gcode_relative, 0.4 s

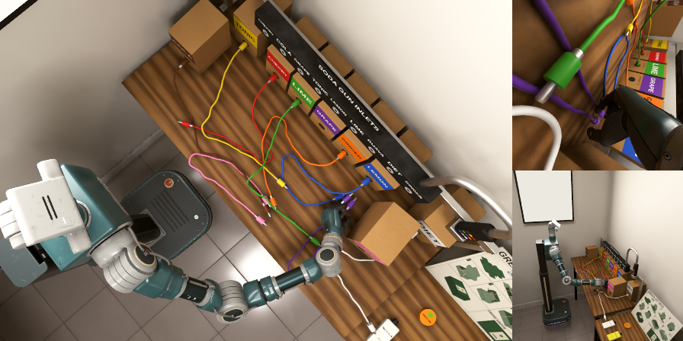R 611 -462 19, 77 -22 -60, 12 97 -20, 19, tips 15 23 124, 15 69 125, 6 44 74, -10 40 66, -22 39 59. Base. Camera 391 -239 1338, 6 6 -100, 77 -63 1

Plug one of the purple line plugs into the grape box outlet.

G91 G1 X24.7 Y1.2 Z-1.0 A0.0 B0.0 C0.0 S20.7
M100 (index) -0.1 1.2 0.6
